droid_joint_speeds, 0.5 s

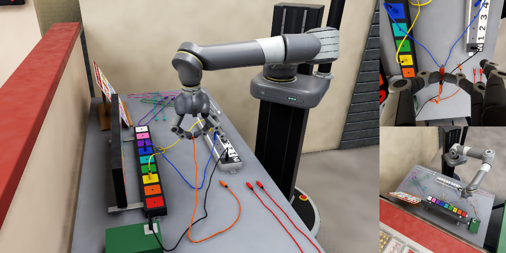R joints -38 71 -87 96 31 105 141, 591 -117 993, -11 -3 -99, -64 76 5, 3, tips 0 -16 160, 30 94 176, 0 11 160, -30 100 175. Torso joints 778. Base. Camera 1370 367 1535, -74 -47 -48, -53 85 -1

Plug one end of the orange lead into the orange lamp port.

[0.64, -0.21, 0.40, 0.12, 1.15, -0.08, -0.58, 1.00, 0.000, 0.000, 0.000, 0.000, 0.000, 0.000, 0.000, 0.000, 0.000, 0.000, 0.000, 0.000, 0.002, 0.000, 0.000, 0.000]
